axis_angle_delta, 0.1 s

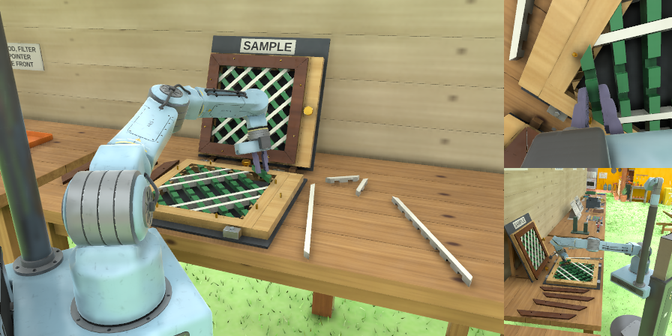R 570 377 62, -2 -37 -93, -100 7 -1, 15. Base. Camera -24 -606 524, 45 81 -37, 87 -49 0

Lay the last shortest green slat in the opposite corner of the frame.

position: -0.1 0.2 -0.7; rotation: -0.09 -0.64 -0.76 1.2; gripper: 0.0
base: 0.0 0.0 0.0
